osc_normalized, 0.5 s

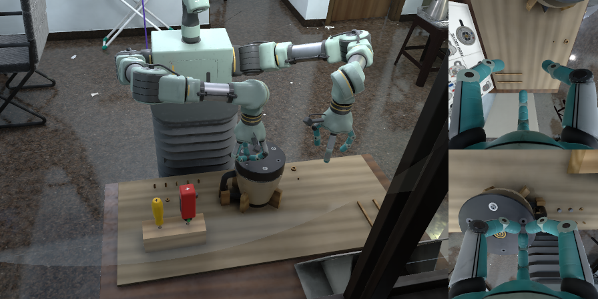R 419 136 225, 0 0 -100, -49 -87 0, 10, tips 0 -14 132, 11 7 132, -11 6 132. L 465 379 276, 0 0 -100, -86 -52 0, 72, tips 0 44 146, 38 -22 147, -38 -22 146. Base. Camera 1312 -104 1046, -75 14 -65, 16 99 3

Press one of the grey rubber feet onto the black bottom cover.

[0.000, -0.003, -0.086, 0.000, 0.000, 0.000, 1.00, 0.000, 0.000, 0.000, 0.000, 0.000, 0.000, 0.000, 0.000, 0.000, 0.000, 0.000, 0.000, 0.000, 0.000, 0.000, -0.01, 0.000, 0.000, 0.000, 0.000, 0.000, 0.000, 0.000, 0.000, 0.000, 0.000, 0.000, 0.000]
